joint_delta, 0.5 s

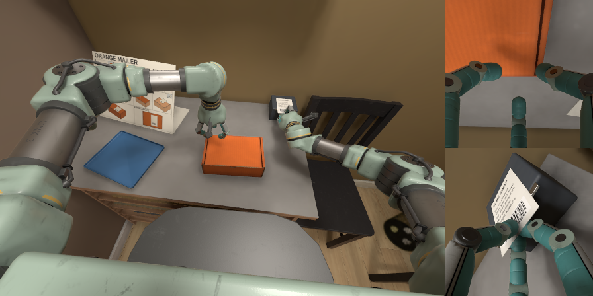R joints 61 34 -88 79 3 -55 -68, 743 -233 76, 94 -4 -34, -34 1 -94, 0, tips 0 -9 146, 5 2 147, -5 2 146. L joints 89 23 -96 95 110 -98 44, 543 78 137, 15 1 -99, -51 86 -7, 43, tips 0 29 147, 25 -15 146, -26 -15 146. Torso joints 406. Base. Head 5 52. Camera 102 6 613, 61 5 -79, 9 -100 0

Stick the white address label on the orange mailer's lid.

R490545511616535419500547t500532476i462479460m535480461 L500500500500500500500501t500500500i500500500m500500500 B500500500 E501500
